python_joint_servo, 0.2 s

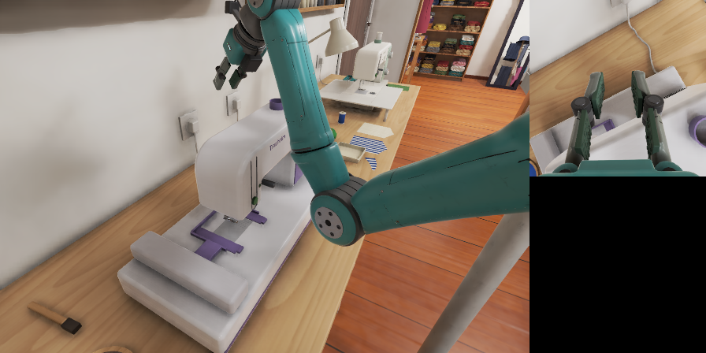R joints 19 39 115 1 -113 9, 939 -215 358, 62 -20 -76, -42 -90 -11, 30. Camera 532 324 538, 41 -73 -55, -87 -49 1
arm.servo_j([0.329, 0.678, 2.012, 0.011, -1.976, 0.156])
arm.gripper.move(0.030)

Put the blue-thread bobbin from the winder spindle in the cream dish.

arm.servo_j([0.401, 0.719, 1.932, 0.003, -1.978, 0.133])
